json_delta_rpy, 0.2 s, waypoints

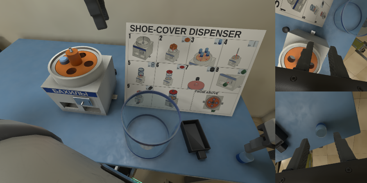R 315 -233 90, 0 0 -100, 13 -99 0, 48. L 340 217 332, 8 -15 -98, -89 -46 0, 30. Base. Head 24 52. Camera 109 31 448, 56 25 -79, 41 -91 0

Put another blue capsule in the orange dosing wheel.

{"right": {"position": {"x": -1.1, "y": -0.4, "z": -18.0}, "rotation": {"roll": 0.0, "pitch": 0.0, "yaw": -0.3}}, "left": {"position": {"x": 0.1, "y": 0.1, "z": -0.1}}}
